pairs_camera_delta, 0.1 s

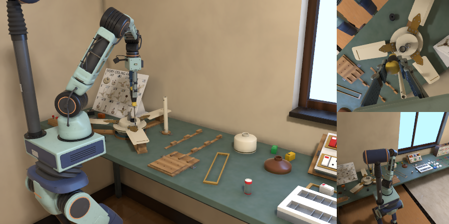R -177 -99 1697, 0 95 30, -37 -28 88, 31. Base. Camera 689, -3 -95 -31

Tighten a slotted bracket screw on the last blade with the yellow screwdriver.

position x=+1 y=+1 z=-1 rotation rx=+0.8 ry=+24.3 rz=+8.1 grip=-9 | base forward=+0 left=+0 turn_left=+0.0
